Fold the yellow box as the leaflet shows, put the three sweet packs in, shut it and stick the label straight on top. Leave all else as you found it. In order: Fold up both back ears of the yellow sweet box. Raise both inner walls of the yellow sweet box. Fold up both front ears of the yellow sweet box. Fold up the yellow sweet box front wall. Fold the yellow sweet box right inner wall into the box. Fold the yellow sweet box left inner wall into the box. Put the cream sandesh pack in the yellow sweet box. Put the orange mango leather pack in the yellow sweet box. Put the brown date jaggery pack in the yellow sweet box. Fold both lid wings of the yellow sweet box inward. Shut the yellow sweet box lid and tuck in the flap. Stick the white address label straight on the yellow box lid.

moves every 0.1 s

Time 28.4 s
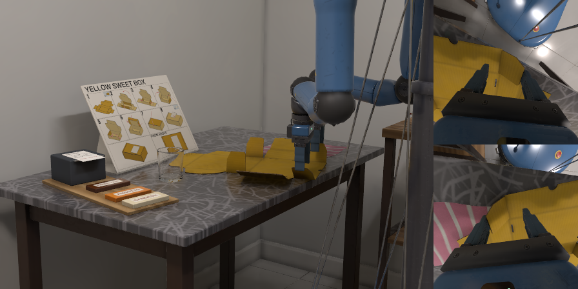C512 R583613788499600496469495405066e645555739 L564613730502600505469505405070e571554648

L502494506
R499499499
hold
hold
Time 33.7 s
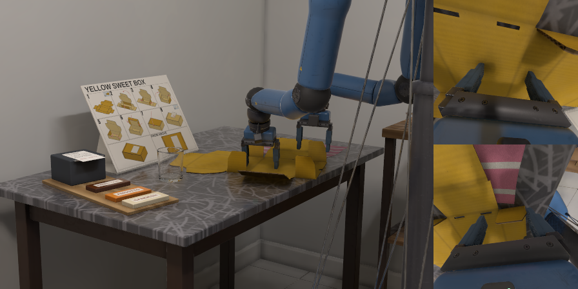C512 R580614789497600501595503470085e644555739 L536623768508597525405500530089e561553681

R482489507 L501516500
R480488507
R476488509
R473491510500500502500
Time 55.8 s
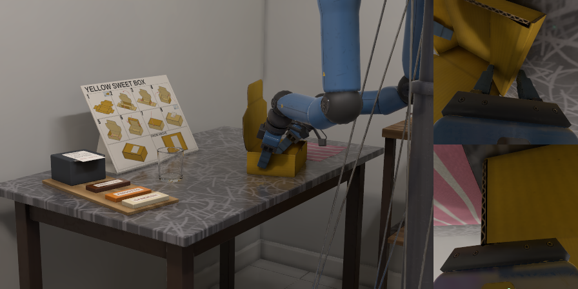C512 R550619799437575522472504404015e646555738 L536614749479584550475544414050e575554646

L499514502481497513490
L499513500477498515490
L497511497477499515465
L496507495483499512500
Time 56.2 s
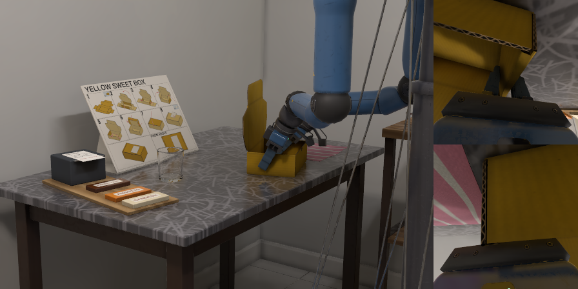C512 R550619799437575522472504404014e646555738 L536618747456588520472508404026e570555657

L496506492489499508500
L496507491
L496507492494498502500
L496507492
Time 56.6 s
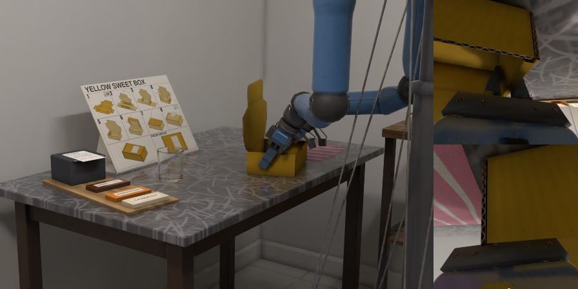C512 R550619800437575522472504404014e646555738 L535618747451586516471502404024e570555659

L496508493494499503490
L496509493495499508490
L496511494496499512490
L497513495497498512500
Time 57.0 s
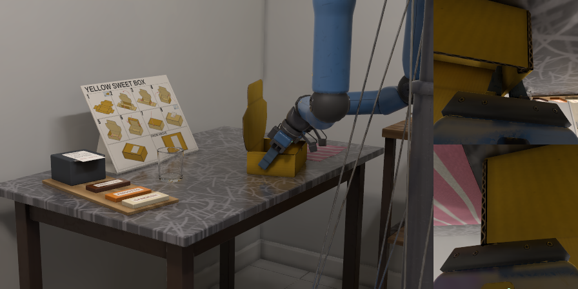C512 R550619800437575522472504404014e646555738 L535618746443580518471500404019e569555658

L497514495497498509500
L498515496498499507500
L498516496498499507500
L498517496498499507493
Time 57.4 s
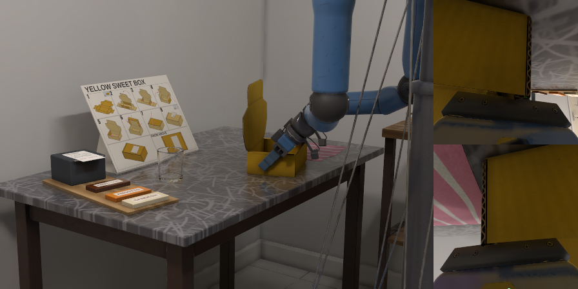C512 R550619799437575522472504404014e646555738 L535619746435574519472500404017e569555658

L498518496498499507504
hold
R499502503500500500500 L499501503500500500500
hold
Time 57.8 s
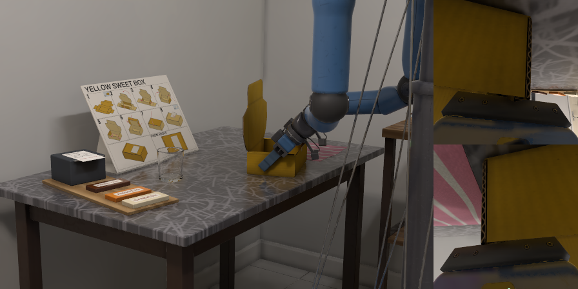C512 R550619799438575521472504404014e646556738 L535619746435574519472500404017e569555657

hold
hold
L500501500499500502504
L499502500
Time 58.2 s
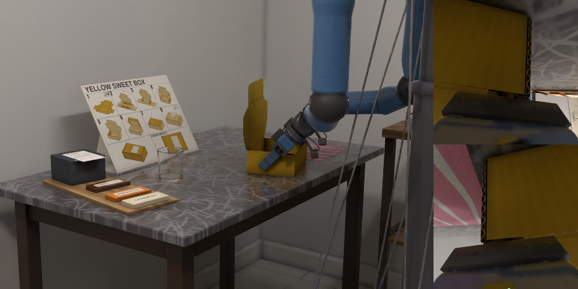C512 R550619800438576521471503404014e646555738 L535618746436574520472501404016e569555658

L499504497495500495500
L498506493490499487500
L498506492490499486500
R499502500501499502500
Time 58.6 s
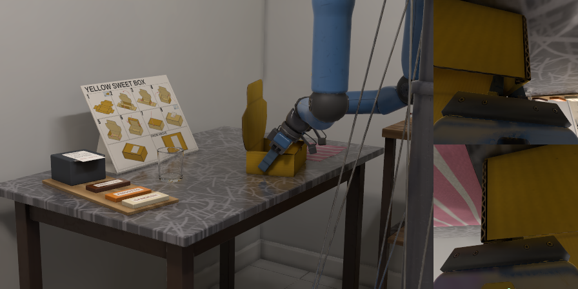C512 R550619800439576521471503404014e646555738 L535620746447583514471497404015e569555659

L498503495498499501500
L498504496500499508500
L498506496501499511500
L499508495501499510500
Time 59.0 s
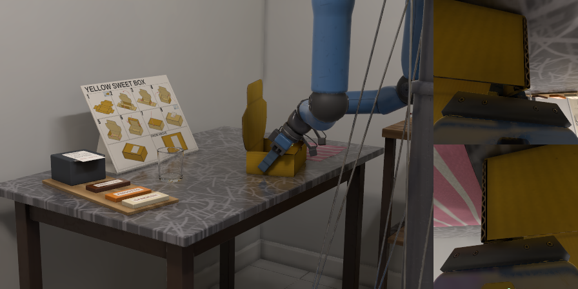C512 R550619800439576521471503404014e645555738 L534620745442580515471497404015e569555659

L499510495501499509500
L499512495501500510500
L499513495501500510500
L499514494500499510500
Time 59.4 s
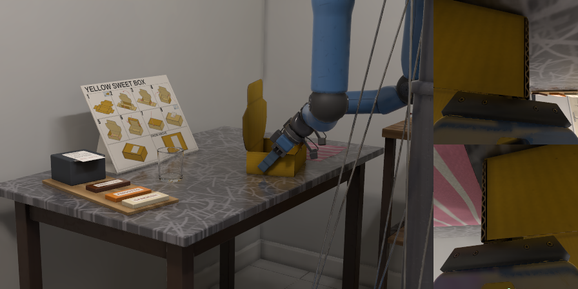C512 R550619800438576521471503404014e645555738 L534620746437576517471498404014e569555659

L499515494
hold
hold
hold
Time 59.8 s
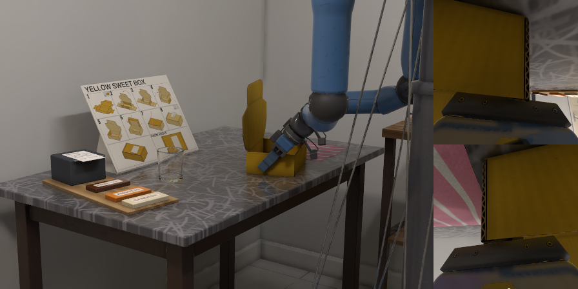C512 R550619800439576521472503404014e645555738 L534620746437576517471498404014e569555659

R499503500499500493500 L499509496495499497500
R499504500497500485504 L497504499492500487504
R497503500497503487500 L490500504494502489500
R494501500499505493500 L484499506497505495500
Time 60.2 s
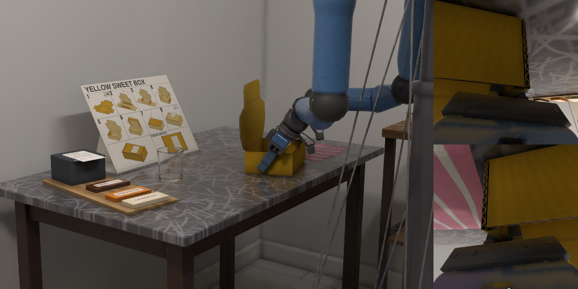C512 R550620800448583518471503404014e641555741 L534620746447583513470496405015e570556660

R490502499501508498500 L475500508498508499500
R486502498501511499500 L468500511498510500500
R484502498500512499500 L464500514498511500500
R483502499501512499500 L463500516498512500500
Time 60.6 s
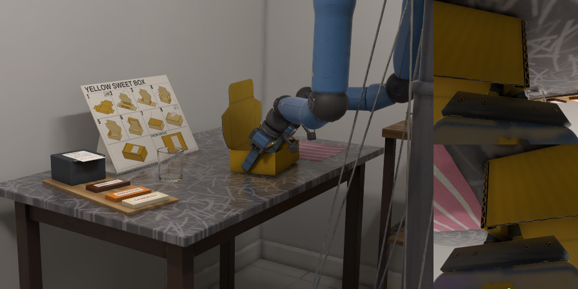C512 R544620800453585525457502410014e637555743 L520620749452585521456497410014e569555662

R483502498501512499500 L463500516498512501500
R483502497501512499500 L463500515498512501500
R483502497501512498500 L463500515498512501500
R483502498501511498500 L465500514498511501500
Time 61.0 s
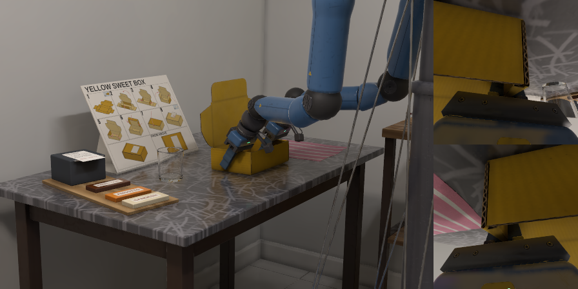C512 R538620800459585533440503420014e631554745 L504620755457585530439497421014e566555668

R487502498500509498500 L473500511498508501500
R491502498500506499522 L481500508498505501522
R495502499501503499500 L490500504
hold
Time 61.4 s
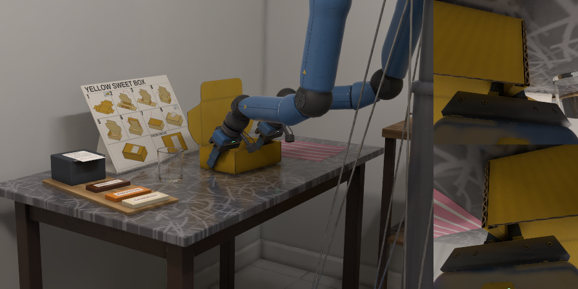C512 R534620800462585537433502426014e627553746 L496620758460585534432497427018e562554673

hold
R501501500500500498500 L499499500499500501500
R500500500
hold
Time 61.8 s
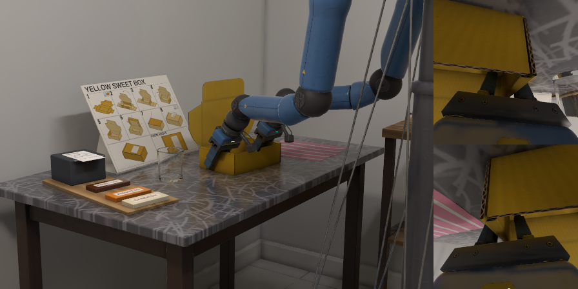C512 R534620800463585537433503426036e627553746 L495620759459585533432495427036e562554673

hold
L500500500
hold
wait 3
R501499499 L500500498
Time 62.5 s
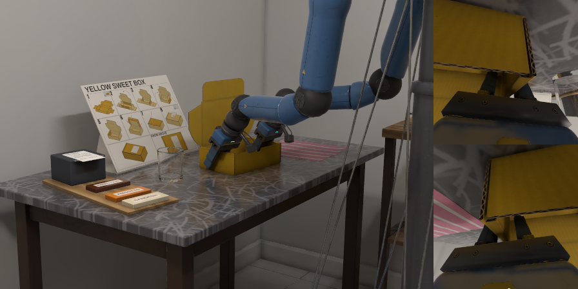C512 R534620800464585538433504426036e626553746 L495620758459585533432495427036e562554673

hold
hold
hold
R501495499499500499500 L502489499499500497500
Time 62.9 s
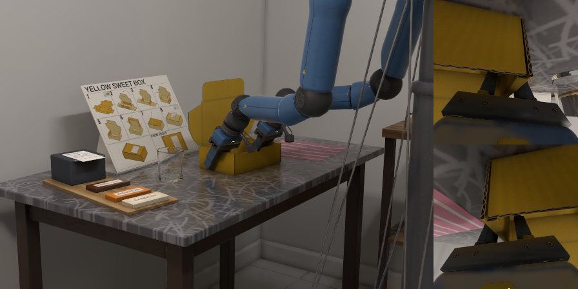C512 R534620800464585537433504426036e627553746 L496620758459585532432495427036e562554673

R502489498498500498500 L503475497497499494532
R503482498497500498500 L503459494496497492500
R504478497495500497500 L503447490496493489500
R504475496494501496500 L499441485498483488500
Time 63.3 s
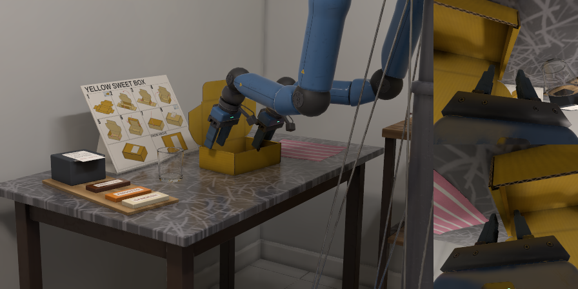C512 R535612798467589532433502426036e627553746 L497600755469592525438501421054e561554674

R503474497495501496504 L493443480500473488500
R503474497495500497500 L487454472501469490500
R503474498494498497500 L483468465501471493500
R504474499494496498500 L479489456500476495500
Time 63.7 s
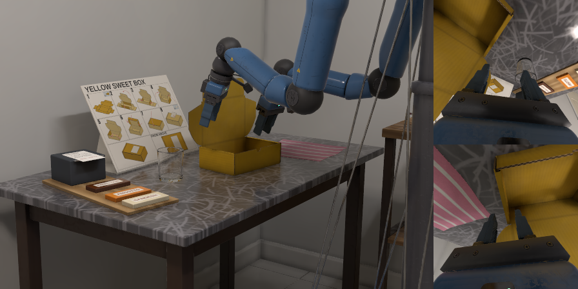C512 R537600797471593524434499425040e626553748 L491583741473595515477509403068e557553677

R504474500494495499500 L475507449499481497500
R505475501494494500500 L473516446498484498500
R506476503494494500500 L473518445498484499500
R509478507497495500500 L472518445498484499500
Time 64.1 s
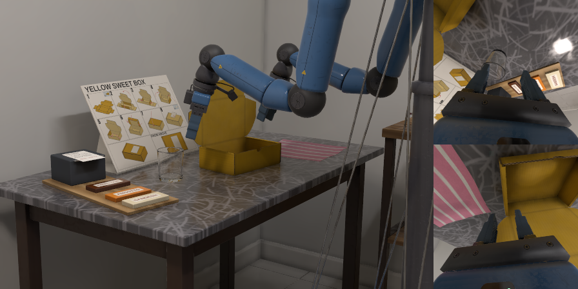C512 R539590798470594514440493420040e624552750 L480588721474596507499507400068e557554671

R512480511499496500500 L473519445497485498500
R514482513500497500500 L473517445497484499500
R514483514500497501500 L473514444498483499500
R516485514500496500500 L473507443498479498500
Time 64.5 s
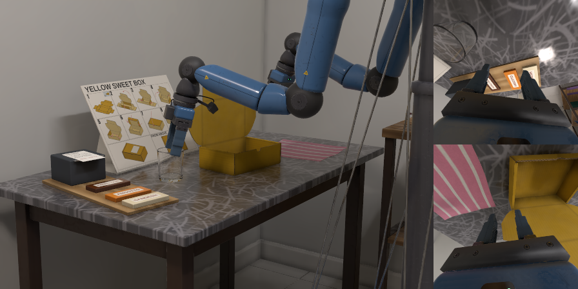C512 R546581804468594511445491417040e625552752 L467596693477597497528504404068e555554668

R518486514500495499500 L474500442498475497500
R518488513499494499500 L475495442499473496500
R518490513498494499500 L477494444499474496500
R515492510498495499500 L482495456499479498500
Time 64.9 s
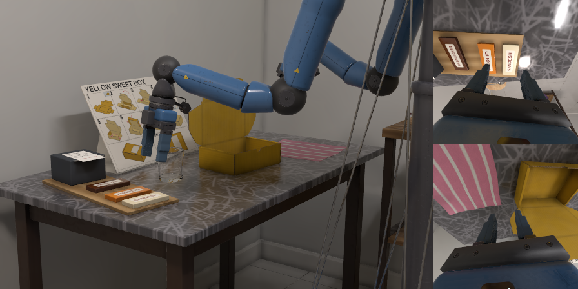C512 R554576810468595507453490412040e626552755 L457594669485598489562500421068e544552666

R510495506499496499500 L488496471499486499500
R505497503 L494497485499493499500
R502499501 L498499495
hold
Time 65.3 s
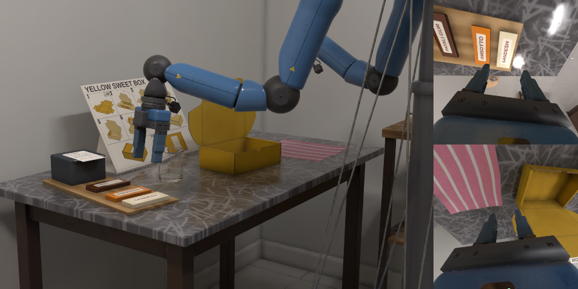C512 R556575811469595505455490411040e626551757 L454594663488598487569499428068e540550664

hold
hold
R500505500e500504500 L500504500e500504500
R500513500e500512500 L500512500e500512500
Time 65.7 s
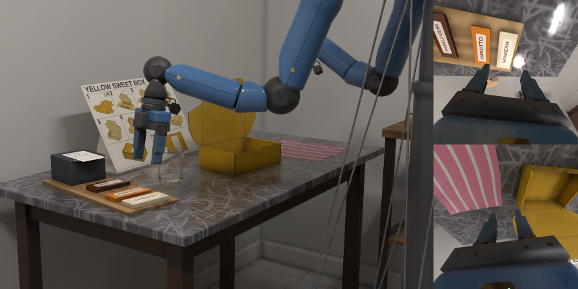C512 R556577811469595506455490411040e627552757 L454595663487598487569499427068e540551664

R500520500e500519500 L500520500e500519500
R500524500e501522499 L500525500e500521500
R500524500e501521499 L500525500e501521500
R500522500e500520500 L500522500e500520500
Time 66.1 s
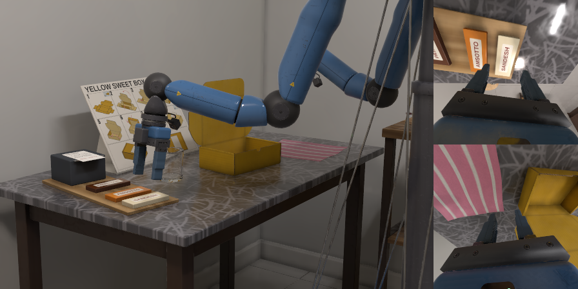C512 R555587811469595505455490411040e627561756 L454606663487598487569499427068e540560664

R500519500e500520500 L500519500e500520500
R500517500e499520501 L500517500e500520500
R500512500e498518502 L500511500e499519500
L500504500
